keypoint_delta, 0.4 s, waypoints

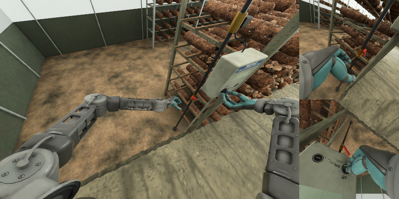R 441 429 364, -39 0 92, -15 99 -6, 3, tips 14 42 123, 17 59 125, 4 62 125, -12 56 122. L 233 647 419, 77 62 -15, -14 -6 -99, 47, tips 15 -16 125, 21 -77 126, 4 -78 126, -12 -78 122. Base. Camera 1488, 0 81 59, 100 0 0

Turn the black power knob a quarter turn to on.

R496502497497505499498496500t507536478i503477490m501487494r500500500 L496503496500500500500500500t500500500i500500500m500500500r500500500 B500500500
